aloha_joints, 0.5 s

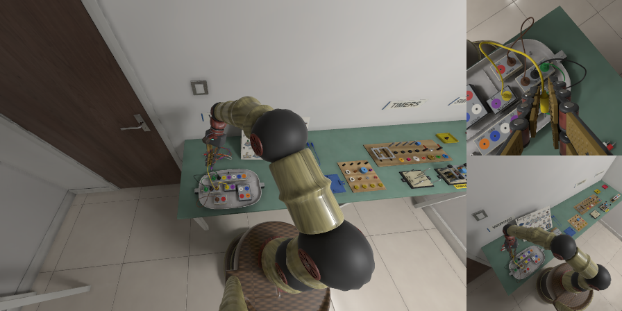R joints -23 6 51 69 23 70 42, 478 298 228, -37 24 -90, 51 86 1, 11. Torso joints 274. Base. Camera 50 193 933, 55 -2 -83, -3 -100 0
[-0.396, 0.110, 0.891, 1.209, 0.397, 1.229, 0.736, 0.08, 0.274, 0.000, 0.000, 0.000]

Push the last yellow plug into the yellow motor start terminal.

[-0.113, 0.153, 1.004, 1.305, 0.861, 1.262, 0.642, 0.07, 0.274, 0.000, 0.000, 0.000]
